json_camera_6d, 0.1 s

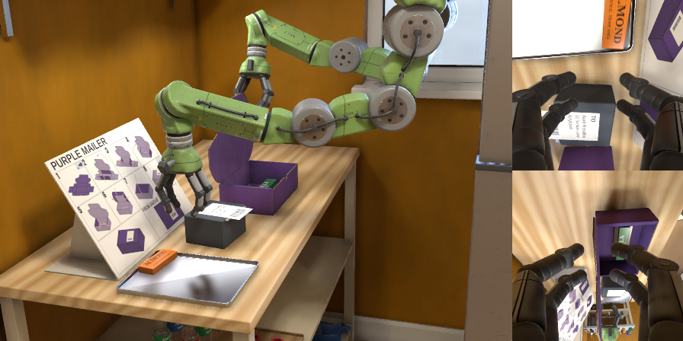R -11 -197 1973, -8 100 -2, 93 7 -36, 30, tips 18 -23 146, 18 23 146, -18 23 146, -18 -22 146. L -167 86 1509, 4 95 31, -91 -9 40, 50, tips 19 33 146, 18 -33 146, -18 -33 146, -18 33 146. Base. Camera 656, -4 -95 -31
{"right": {"position": [-0.011, -0.197, 1.973], "rotation": [0.362, 0.047, 0.931, 0.929, 0.065, -0.364], "gripper": 0.030, "thumb": [0.018, -0.023, 0.146], "index": [0.018, 0.023, 0.146], "middle": [-0.018, 0.023, 0.146], "ring": [-0.018, -0.022, 0.146]}, "left": {"position": [-0.167, 0.086, 1.509], "rotation": [-0.410, 0.300, -0.861, -0.911, -0.089, 0.402], "gripper": 0.050, "thumb": [0.019, 0.033, 0.146], "index": [0.018, -0.033, 0.146], "middle": [-0.018, -0.033, 0.146], "ring": [-0.018, 0.033, 0.146]}, "base": [0.000, 0.000, 0.000]}

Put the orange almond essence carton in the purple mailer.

{"right": {"position": [-0.011, -0.197, 1.973], "rotation": [0.362, 0.045, 0.931, 0.929, 0.064, -0.364], "gripper": 0.030, "thumb": [0.018, -0.022, 0.147], "index": [0.018, 0.024, 0.147], "middle": [-0.018, 0.022, 0.146], "ring": [-0.018, -0.022, 0.147]}, "left": {"position": [-0.206, 0.120, 1.473], "rotation": [-0.425, 0.290, -0.857, -0.904, -0.099, 0.415], "gripper": 0.050, "thumb": [0.019, 0.032, 0.146], "index": [0.018, -0.033, 0.146], "middle": [-0.018, -0.033, 0.146], "ring": [-0.018, 0.032, 0.146]}, "base": [0.000, 0.000, 0.000]}
